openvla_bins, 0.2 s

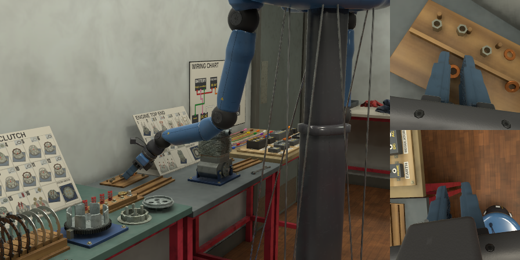R 615 -101 2324, 7 76 65, 89 25 -38, 17. L -288 192 2102, -70 68 20, 12 -16 98, 17. Base. Camera 1349, 0 -99 -17

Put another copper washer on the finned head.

128 128 128 128 128 128 47 135 104 122 126 131 129 24 128 128 128
